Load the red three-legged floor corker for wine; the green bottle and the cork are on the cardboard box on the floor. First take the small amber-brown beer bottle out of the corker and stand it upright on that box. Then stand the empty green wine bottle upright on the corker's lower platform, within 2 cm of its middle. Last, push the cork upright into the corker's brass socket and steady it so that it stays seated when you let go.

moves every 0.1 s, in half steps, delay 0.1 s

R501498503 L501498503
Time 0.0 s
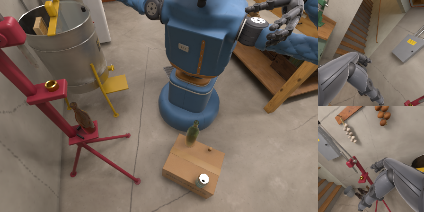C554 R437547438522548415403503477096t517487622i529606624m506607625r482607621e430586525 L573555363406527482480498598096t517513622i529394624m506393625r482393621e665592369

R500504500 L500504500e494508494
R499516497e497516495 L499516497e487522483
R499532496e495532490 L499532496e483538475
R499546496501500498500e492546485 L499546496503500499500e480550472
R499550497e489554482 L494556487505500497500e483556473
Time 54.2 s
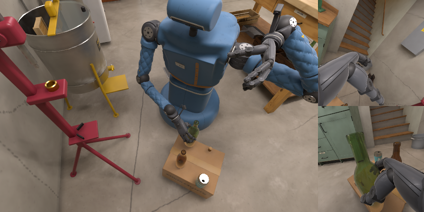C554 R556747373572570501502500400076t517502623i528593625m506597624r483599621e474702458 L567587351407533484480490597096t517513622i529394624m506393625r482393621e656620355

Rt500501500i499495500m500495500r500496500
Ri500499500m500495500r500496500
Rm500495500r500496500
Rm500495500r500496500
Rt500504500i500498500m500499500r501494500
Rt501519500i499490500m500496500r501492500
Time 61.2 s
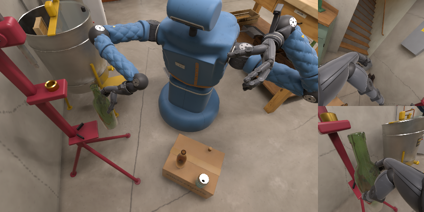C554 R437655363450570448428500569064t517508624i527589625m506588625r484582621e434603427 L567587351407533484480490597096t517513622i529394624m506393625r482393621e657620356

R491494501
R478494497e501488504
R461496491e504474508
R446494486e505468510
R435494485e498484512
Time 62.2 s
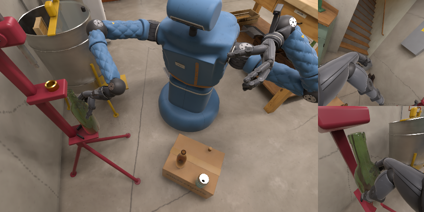C554 R412655356450570448428500569064t517508624i527589625m506588625r484582621e432599432 L567587351407533484480490597096t517513622i529394624m506393625r482393621e657620356

R470500494
R485506499
R497506501
R501504503
hold
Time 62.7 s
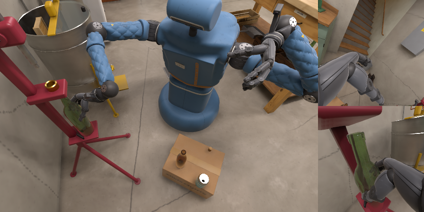C554 R406657354450569448428500569064t517508624i527589625m506588625r484582621e430602433 L567587351407533484480490597096t517513622i529394624m506393625r482393621e656620356

hold
R501502503
Rt503538492i499476498r499498500
R501496503500500500500 L499496502
hold
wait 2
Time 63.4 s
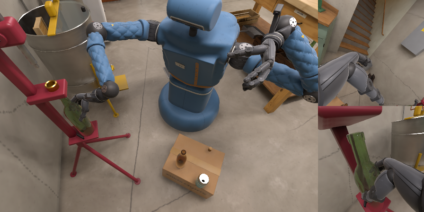C554 R406657354450569448428500569064t517508624i527589625m506588625r484582621e430602432 L567587351407533484480490597096t517513622i529394624m506393625r482393621e656620356

R501494503
hold
hold
hold
Ri499476498r499497500
L501496503
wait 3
R501498503t502522498i499487500m500493499r500498500 L500506494501502498500
Rt500502500i500499500m500499500r500499500 L500516481499502497500
Rt500499500i500501500m500501500r500501500 L500532462499504496500e550520548
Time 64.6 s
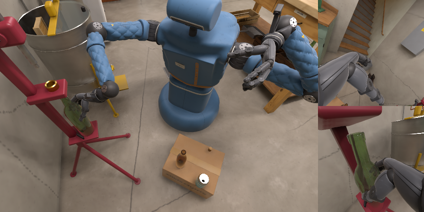C554 R406657354450569448428500569065t516507623i527589625m506588625r484582621e430602432 L567588350407534485480490598096t517513622i529394624m506393625r482393621e657621356

Rt500499500i500501500m500501500r500502500 L499548447498508493500e577506586
Rt500499500i500502500m500502500r500503500 L500560435499508491500e585478608
Rt500498500i500502500m500503500r500503500 L500568429499508491500e563458597
Rt500491499i501508500m500508500r499510500 L504576430499506491500e534462564
Rt500487500i501508501m500512500r499514500 L505584434499504489500
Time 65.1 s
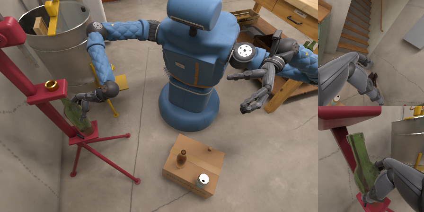C554 R407656354450569448428500569071t516504623i528592625m506591625r484585621e430602432 L566602335409540491486492599096t517513622i529394623m506393625r482393621e674618378

Ri501510499m500510500r499513500 L509586442499502489500
R499496502t501496500i500504499m500504500r499508500 L511592449502498488500
Rm500499500 L511594459502496488500
R501498504t500498500i500504499m500502500r500505500 L513596466504494489500
R509500511t500495499i501508498m500505500r499506500 L515598473504492489500
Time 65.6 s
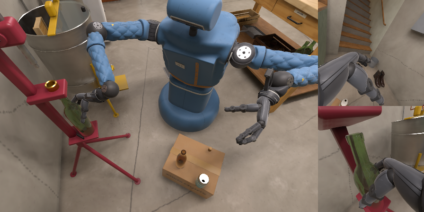C554 R407657354450569448428500569093t517492623i528600625m506602625r483601622e430602432 L568627320413549492487492599096t517513622i529394623m506393625r482393621e676615382

R518500523 L517600480504490489500
R534496538i500503499 L518600491504488489500
R550490552 L520600498504486489500
R556492554501494498500 L520600502506484489500
R556498548501484496500 L521602507506482489500
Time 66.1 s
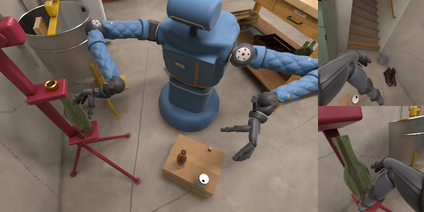C554 R414656362450569448428500569096t517487622i529607623m506607625r482607621e428600436 L573656315420558487477490597096t517513622i529394623m506393625r482393621e675617380

R549506537501474496500i500499500 L522602511506482489500
R541512524501468496500 L523600518506482489500
R534518511501464496500 L524598523506480489500
R530520506504462495500 L523596525506478489500
R526520504504462495500 L525598527506478489500
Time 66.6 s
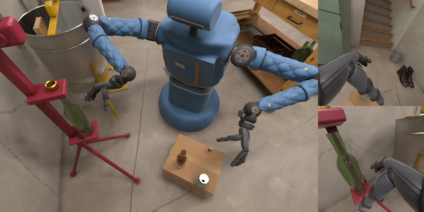C554 R427659370466571438413501549096t517487622i529606623m506607625r482607621e424599445 L580685318429566477459488591096t517513622i529394623m506393625r482393621e673626375

R525518502501462496500e486506531 L525598532505478491500
R525518502501462496500 L525596533505478491500
R525518502502462494500e482524536 L525596533507476492500
R525518502502462494500e479536539 L524594535507476492500
R525520502502462494500e481532540 L525594540505476491500
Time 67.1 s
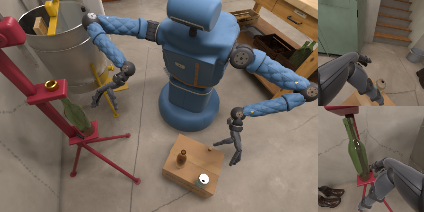C554 R434664369490573433402504519096t517487622i529606623m506607625r482607621e419602454 L586709324439573468442487581096t517513622i529394623m506393625r482393621e669642371

R527522501501462496500 L524594544505476491500
R527520501501464496500 L523592545506476494500
R529524501502462494500e487534532 L524588550506476496500e484584543
R529526501500462494500e487540532 L526586557506476496500e489592572
R532530500499462496500e491536522 L526580568506474496500e491590592
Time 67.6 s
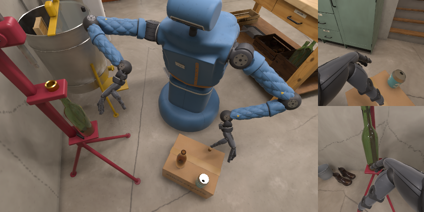C554 R442671369517574435402508484096t517487622i529606623m506607625r482607621e415610464 L593736335452578460425487565096t517513622i529394623m506393625r482393621e663662376

R536532499501462496500e493536515 L524568575503472499500e488582606
R540538500501464496500e496534507 L523552590501474503500e492568626
R544544500502464494500e496534499 L520534599498476506500e492552645
R549552499502462494500e498538493 L514528599497476508500e483540652
R552558500501462496500e501544485 L509530589497476508500e470530650
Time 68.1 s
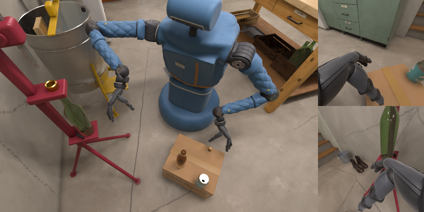C554 R454682369544574449416513447096t517487622i529606623m506607625r482607621e413619469 L600755358463579451411485543096t517513622i529394623m506393625r482393621e662682407

R559564500501462496500e503548478 L500536559497482508500e460526615
R563572500502464494500e505556472 L492540525496490505500e455526572
R568578499501466496500e509564465 L487536500e457526541
R569580502501468496500e513572466 L489526490500498500500e464520526
R571580502501470496500e520580471 L494512492e477512511
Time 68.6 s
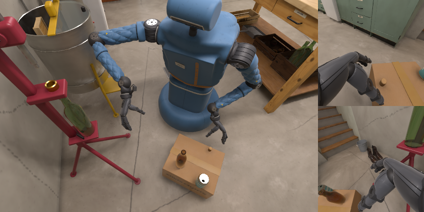C554 R471701370562572469440517422096t517487622i529606623m506607625r482607621e414633463 L599765371467576445407481531096t517513622i529394623m506393625r482393621e652689434

R569582502501472496500e526586473
R569582502501476498500e532588475
R568584504501480498500e537588478
R568584504501482498500e544588483
R568584504501482498500e549586485
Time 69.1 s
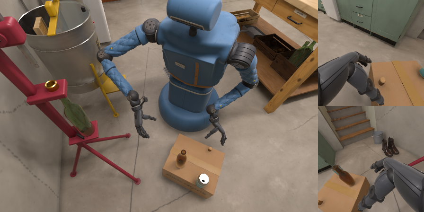C554 R490725371569571486462520410096t517487622i529606623m506607625r482607621e422656456 L599767369467577445407481530096t517513622i529394623m506393625r482393621e649690436

R564578504499484497500e552578488
R558570504499488497500e551564487
R541552503500492500500e537542485
R527532501500494500500e524522485
R512514502
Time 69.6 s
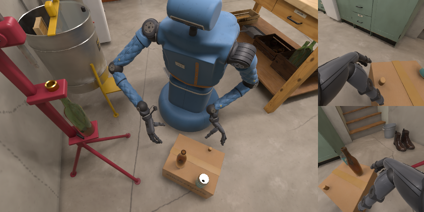C554 R506745372572569496475521405096t517487622i529606623m506607625r482607621e434674452 L599767369467577445407481530096t517513622i529394623m506393625r482393621e649690436

R504500501
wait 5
L500496500
hold
hold
hold
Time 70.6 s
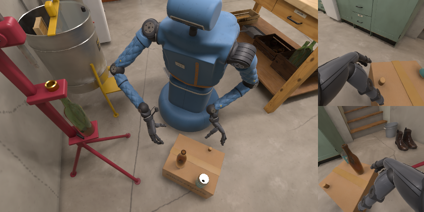C554 R508747372572569497476521405096t517487622i529606623m506607625r482607621e435676452 L599767369467577445407481530096t517513622i529394623m506393625r482393621e649690436

L499496502
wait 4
Lm500510501r500504501
Lm500534493r502523500
Li500501500m500555472r505557482
Lm500548458r504559456
Lm500526463r502537451
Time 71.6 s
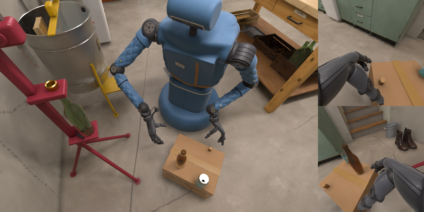C554 R508747372572569497476521405096t517487622i529606623m506607625r482607621e435676452 L599767370467577445407481530083t517513622i529395624m506430615r485423619e649690436

hold
Lm500502493r500502489
Lm500500495r500500494
hold
hold
